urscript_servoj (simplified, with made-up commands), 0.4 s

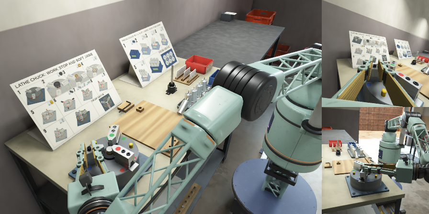R joints -75 75 47 -73 104 126, 579 825 152, 80 -59 -11, -59 -81 1, 20. Torso joints 77. Base. Camera 94 1133 701, 45 -67 -58, -83 -56 1
servoj([-1.3060, 1.3176, 0.8234, -1.2754, 1.8156, 2.1919])
rq_move(226)
set_torso([0.077])
set_base([0.000, 0.000, 0.0000])

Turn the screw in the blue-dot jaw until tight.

servoj([-1.3099, 1.2240, 0.9700, -1.2521, 1.6937, 2.2341])
rq_move(231)
set_base([0.000, 0.000, -0.0003])
